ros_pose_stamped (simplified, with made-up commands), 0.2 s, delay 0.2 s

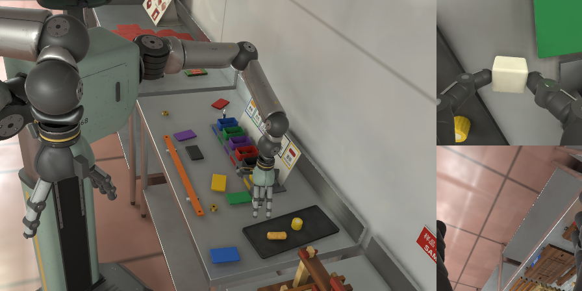R 457 -310 548, 0 0 -100, 0 100 0, 126, tips 0 -75 145, 23 74 147, 0 74 147, -23 74 147. L 428 443 63, 0 0 -100, -68 73 0, 31, tips 0 25 145, 23 -95 135, 0 -23 147, -23 -96 135. Base. Camera 961 -611 1101, -47 67 -58, 77 63 11
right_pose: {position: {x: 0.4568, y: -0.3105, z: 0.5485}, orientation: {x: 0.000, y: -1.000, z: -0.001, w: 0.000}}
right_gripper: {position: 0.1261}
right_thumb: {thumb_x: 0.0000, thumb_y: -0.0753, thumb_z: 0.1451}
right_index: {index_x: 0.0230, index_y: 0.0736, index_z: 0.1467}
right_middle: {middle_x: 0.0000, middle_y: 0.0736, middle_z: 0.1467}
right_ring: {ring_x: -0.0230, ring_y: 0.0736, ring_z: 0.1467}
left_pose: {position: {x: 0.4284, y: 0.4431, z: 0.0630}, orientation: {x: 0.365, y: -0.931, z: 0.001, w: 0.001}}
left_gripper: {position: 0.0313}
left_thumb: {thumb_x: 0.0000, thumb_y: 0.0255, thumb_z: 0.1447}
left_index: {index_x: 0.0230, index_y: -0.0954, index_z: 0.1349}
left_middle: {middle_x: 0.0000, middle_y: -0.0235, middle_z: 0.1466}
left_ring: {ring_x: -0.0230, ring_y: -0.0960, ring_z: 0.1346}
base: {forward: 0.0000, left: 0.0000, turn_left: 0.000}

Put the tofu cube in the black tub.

right_pose: {position: {x: 0.4548, y: -0.3102, z: 0.5492}, orientation: {x: 0.000, y: -1.000, z: -0.001, w: 0.000}}
left_pose: {position: {x: 0.3521, y: 0.4909, z: 0.0997}, orientation: {x: 0.109, y: -0.994, z: 0.001, w: 0.000}}
left_gripper: {position: 0.0156}
left_thumb: {thumb_x: 0.0000, thumb_y: 0.0223, thumb_z: 0.1441}
left_index: {index_x: 0.0230, index_y: -0.0914, index_z: 0.1373}
left_middle: {middle_x: 0.0000, middle_y: -0.0184, middle_z: 0.1456}
left_ring: {ring_x: -0.0230, ring_y: -0.0910, ring_z: 0.1383}
base: {forward: 0.0000, left: -0.0001, turn_left: 0.000}
